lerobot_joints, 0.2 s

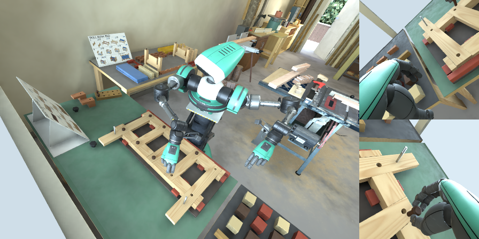R joints 105 5 -83 57 64 -67 40, 689 69 101, 1 0 -100, 96 28 1, 13, tips 16 34 124, 24 62 125, 6 61 124, -10 43 56, -22 42 51. L joints 54 111 -31 115 111 -56 -4, 460 409 168, 1 1 -100, -96 28 -1, 67, tips 15 -6 124, 24 -88 125, 6 -88 125, -10 -40 66, -22 -39 60. Torso joints 162. Base. Camera 1159 236 849, -71 -27 -65, -47 87 16
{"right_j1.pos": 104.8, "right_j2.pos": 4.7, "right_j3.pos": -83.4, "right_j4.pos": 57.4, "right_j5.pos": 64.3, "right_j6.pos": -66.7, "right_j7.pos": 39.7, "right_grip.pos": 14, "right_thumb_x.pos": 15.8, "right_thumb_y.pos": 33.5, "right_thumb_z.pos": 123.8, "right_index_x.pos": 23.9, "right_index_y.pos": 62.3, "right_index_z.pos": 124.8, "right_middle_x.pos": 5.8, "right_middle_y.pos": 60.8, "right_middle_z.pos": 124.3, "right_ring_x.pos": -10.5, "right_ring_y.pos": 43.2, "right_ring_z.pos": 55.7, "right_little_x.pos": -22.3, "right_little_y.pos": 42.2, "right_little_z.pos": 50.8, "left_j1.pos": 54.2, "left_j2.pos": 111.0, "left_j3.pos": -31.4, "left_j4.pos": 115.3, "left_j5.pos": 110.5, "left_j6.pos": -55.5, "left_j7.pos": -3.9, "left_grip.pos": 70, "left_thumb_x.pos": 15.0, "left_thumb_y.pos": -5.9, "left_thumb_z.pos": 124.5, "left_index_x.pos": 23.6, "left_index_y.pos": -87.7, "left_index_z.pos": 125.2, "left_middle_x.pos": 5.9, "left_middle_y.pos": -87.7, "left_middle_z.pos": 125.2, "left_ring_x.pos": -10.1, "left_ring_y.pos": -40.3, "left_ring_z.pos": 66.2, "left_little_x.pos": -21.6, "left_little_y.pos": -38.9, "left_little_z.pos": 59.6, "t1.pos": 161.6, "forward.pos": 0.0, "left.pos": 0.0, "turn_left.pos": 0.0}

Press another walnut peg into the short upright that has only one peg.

{"right_j1.pos": 104.3, "right_j2.pos": 2.4, "right_j3.pos": -83.1, "right_j4.pos": 54.1, "right_j5.pos": 64.8, "right_j6.pos": -66.1, "right_j7.pos": 38.7, "right_grip.pos": 0, "right_thumb_x.pos": 16.3, "right_thumb_y.pos": 44.8, "right_thumb_z.pos": 120.6, "right_index_x.pos": 23.0, "right_index_y.pos": 57.0, "right_index_z.pos": 123.3, "right_middle_x.pos": 5.7, "right_middle_y.pos": 55.7, "right_middle_z.pos": 122.3, "right_ring_x.pos": -10.6, "right_ring_y.pos": 43.4, "right_ring_z.pos": 55.5, "right_little_x.pos": -21.8, "right_little_y.pos": 42.3, "right_little_z.pos": 50.9, "left_j1.pos": 54.2, "left_j2.pos": 111.0, "left_j3.pos": -31.4, "left_j4.pos": 115.4, "left_j5.pos": 110.6, "left_j6.pos": -55.5, "left_j7.pos": -3.9, "left_grip.pos": 70, "left_thumb_x.pos": 15.0, "left_thumb_y.pos": -6.2, "left_thumb_z.pos": 124.5, "left_index_x.pos": 23.6, "left_index_y.pos": -88.2, "left_index_z.pos": 125.2, "left_middle_x.pos": 5.9, "left_middle_y.pos": -87.8, "left_middle_z.pos": 125.2, "left_ring_x.pos": -10.1, "left_ring_y.pos": -40.3, "left_ring_z.pos": 66.2, "left_little_x.pos": -21.4, "left_little_y.pos": -38.8, "left_little_z.pos": 59.6, "t1.pos": 161.6, "forward.pos": 0.0, "left.pos": 0.0, "turn_left.pos": 0.0}
